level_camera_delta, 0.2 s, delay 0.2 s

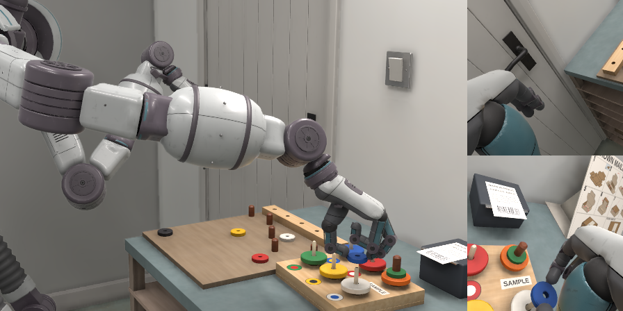R 236 468 1165, -1 100 -1, 96 1 -28, 17, tips 24 32 133, 26 84 135, 9 55 79. L -109 365 1925, 0 100 0, -100 0 -2, 119, tips 21 13 152, 30 -130 154, 6 -130 154. Base. Camera 571, 0 22 97, 100 0 0

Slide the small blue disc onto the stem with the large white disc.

R499510500500500500485t501506499i501494498m500500500 L500500500 B500500500
